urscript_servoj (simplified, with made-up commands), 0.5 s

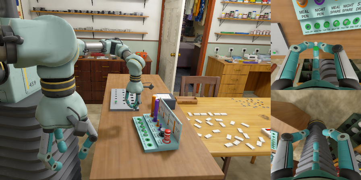R joints 134 62 -123 121 -103 104 1, 391 -322 303, 1 0 -100, -95 -32 -1, 43, tips 0 -29 147, 26 15 147, -25 15 146. L joints 87 57 -98 114 -126 97 -17, 438 294 124, 0 0 -100, 70 -71 0, 9, tips 0 13 146, 11 -7 145, -10 -6 145. Torso joints 480. Base. Camera 579 -617 592, -14 92 -37, 98 17 4
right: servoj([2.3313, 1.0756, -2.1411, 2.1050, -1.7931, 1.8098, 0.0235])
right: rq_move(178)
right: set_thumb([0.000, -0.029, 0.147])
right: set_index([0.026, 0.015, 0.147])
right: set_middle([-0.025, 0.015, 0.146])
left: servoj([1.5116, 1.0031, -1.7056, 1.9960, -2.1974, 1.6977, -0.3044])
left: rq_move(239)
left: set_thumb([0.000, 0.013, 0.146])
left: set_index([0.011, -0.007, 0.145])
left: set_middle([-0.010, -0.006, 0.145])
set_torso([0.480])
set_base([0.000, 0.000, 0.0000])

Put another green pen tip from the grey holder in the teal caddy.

right: servoj([2.3363, 1.0764, -2.1402, 2.1049, -1.7910, 1.8147, 0.0204])
left: servoj([1.4943, 0.6468, -1.7015, 1.7016, -2.1654, 1.6780, -0.3273])
left: rq_move(255)
left: set_thumb([0.000, 0.008, 0.143])
left: set_index([0.005, -0.003, 0.142])
left: set_middle([-0.004, -0.002, 0.142])
set_torso([0.478])
set_base([0.000, 0.000, -0.0001])
